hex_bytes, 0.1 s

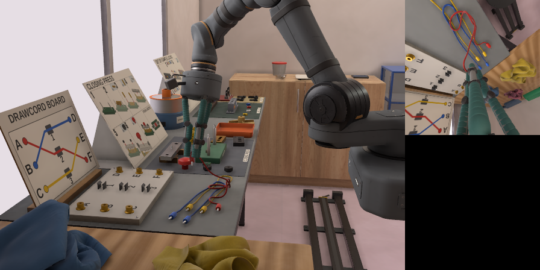R -24 331 1111, -12 96 -26, 97 6 -24, 15. Base. Camera 457, 0 25 97, 100 0 0

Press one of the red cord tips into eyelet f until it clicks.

8257707A38498B7784FFF800800800
